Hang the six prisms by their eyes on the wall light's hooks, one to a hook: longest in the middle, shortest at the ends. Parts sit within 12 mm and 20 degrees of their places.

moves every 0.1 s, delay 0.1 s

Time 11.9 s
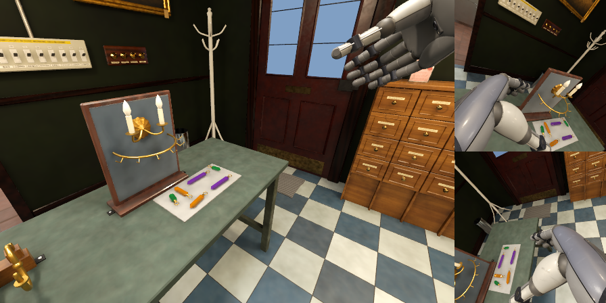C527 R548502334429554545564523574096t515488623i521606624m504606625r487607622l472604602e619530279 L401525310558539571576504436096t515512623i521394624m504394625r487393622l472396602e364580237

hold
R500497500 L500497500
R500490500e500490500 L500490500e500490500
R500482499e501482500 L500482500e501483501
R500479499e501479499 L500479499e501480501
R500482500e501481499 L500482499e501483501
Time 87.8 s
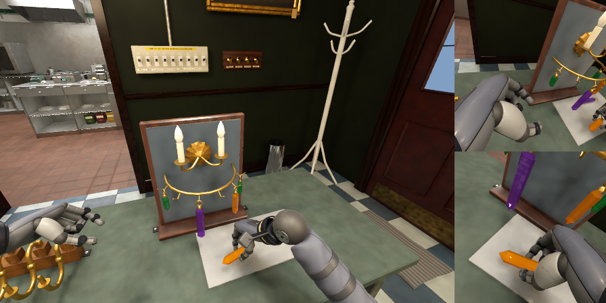C527 R506626342484599500450492586009t515529625i515562626m507544567r490541559l479540553e581623282 L426587325574564520526500403021t515478625i515428625m506456574r490460566l479461560e390620243

R469472484526489479500t501513496i502487495m500500497r500501498l500501498
R467476486526488478500t501515496i502486495m500501498r500501498
R465478489525488478500t502516495i503485495m500501498
R463479493525488478500t502517495i503484495r500501499l500501499
R461480498525489477500r499501499
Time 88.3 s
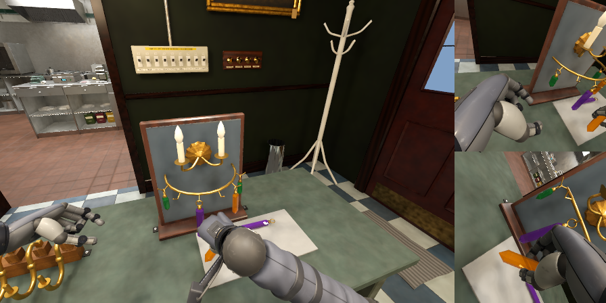C527 R491613338516589544428480567009t515530624i516561625m507545563r490542557l479541551e571617294 L426587325574564520526500403021t515478625i515428625m506456574r490460566l479461560e390620243

R459481502524490477500
R458482507523490477500t502511497i501489496
R459484510521491478500t501510498i500490497
R463486510518493481500t501512497i501489496e468473514
R470488509514495484500t501513496i502487496e474475511
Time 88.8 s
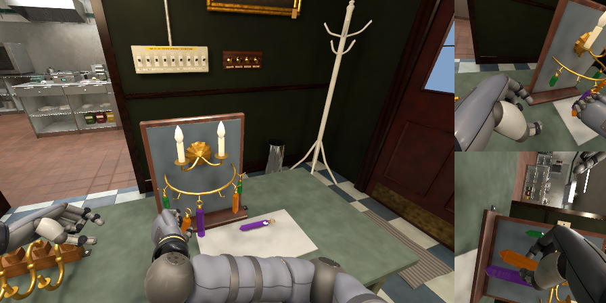C527 R467601343537545581411493544009t516529625i515561626m507545563r489543556l478542551e546600308 L426587325574564520526500403021t515478625i515428625m506456574r490460566l479461560e390620243

R479491507510496489500t501515495i502485495e482477509
R486495505506497493500t502517495i503484495e490478509
R494497503t501514496i502486495e494486505
Rt500509498i501491497e499495502
R501500499500500500500t500507499i501492498
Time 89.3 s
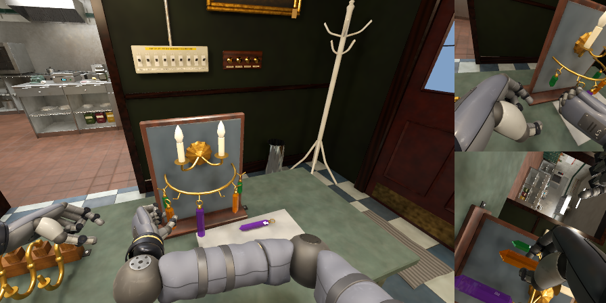C527 R460597345538531587408500540009t516530624i515561626m507545563r489543556l478542551e541591311 L426587325574564520526500403021t515478625i515428625m506456574r490460566l479461560e390620243

Rm500500501r500500501l500500501
R500500501
R502501506t501508498
R504501511
R505502512
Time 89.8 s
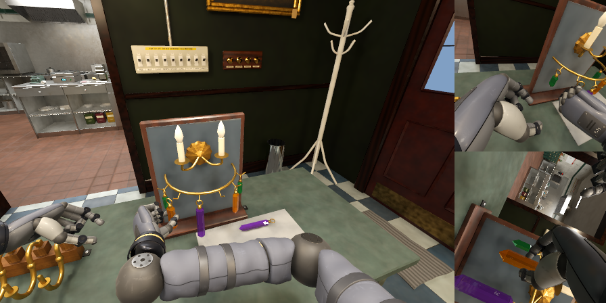C527 R461597348538531587409500540009t516529625i516562626m507545563r490542557l478542552e542591312 L426587325574564520526500403021t515478625i515428625m506456574r490460566l479461560e390620243

R505503511
R505505510
R504507509
R504508507
R503507505
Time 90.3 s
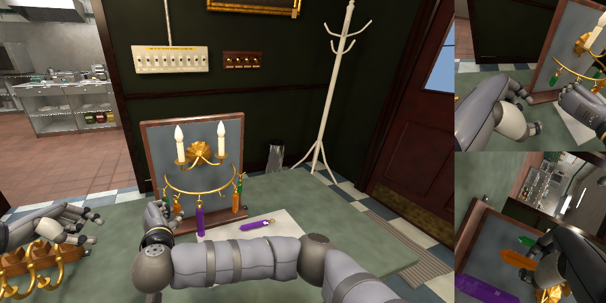C527 R464601353538531587408500540009t516529625i516562626m507545563r490542557l478542552e546592312 L426587325574564520526500403021t515478625i515428625m506456574r490460566l479461560e390620243

R502505504
R501503502
hold
R500501500
R500500500
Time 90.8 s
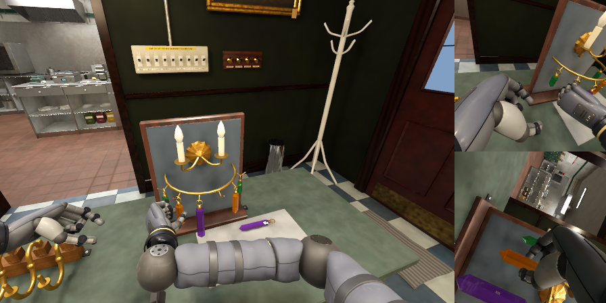C527 R464602354538531587408500540009t516529625i516562626m507545563r490542557l478542552e546593311 L426587325574564520526500403021t515478625i515428625m506456574r490460566l479461560e390620243

hold
Rt500506498i501494498m500500501
R500500499t500502499i500498499
R500501500t500499500i500501500m500500499
R500501500t500498500i500502500m500500499
Rt500497500i500503500
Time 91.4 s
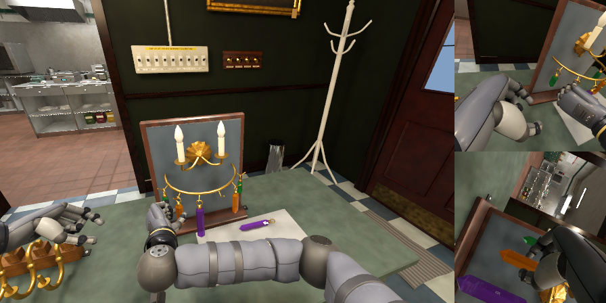C527 R464603354538531587408500540011t516528625i515563626m507545563r490542557l478542552e546593311 L426587325574564520526500403021t515478625i515428625m506456574r490460566l479461560e390620243

Rt500496500i500504500
Rt500494500i500508500m500499505r500500503l501498503
Rt499496500m500500506r500500504l500499503
Rt499498500m500500506r500499504l501498505
Rm499500506r500500503l500500503
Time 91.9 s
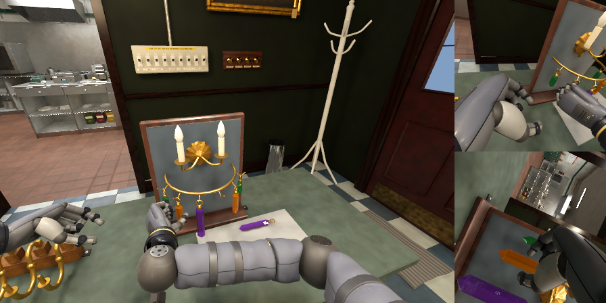C527 R464603354538531587408500540020t516522625i516571626m507544567r490542560l478540554e546593311 L426587325574564520526500403021t515478625i515428625m506456574r490460566l479461560e390620243

R498500493r500500502l500500503
R494500484i500499500m500499504r500500502l500500502
R495502475498500502500m500500502r500500502
R503505469493500506500i499499500m500500501e500509495
R521510472486502512500r500499501l501500501
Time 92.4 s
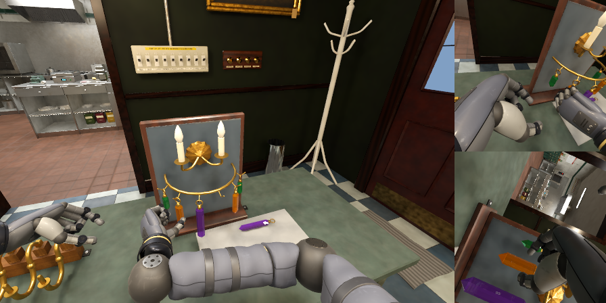C527 R463603348538533587408499540021t515522625i516572626m506544574r490542564l478540558e544595310 L426587325574564520526500403021t515478625i515428625m506456574r490460566l479461560e390620243

R543516481479505517500r500499501
R556520491476508520500
R560521500475510520500r500499501l500499501
R560522509475512520500e562517477
R558522516476513520500e561510475
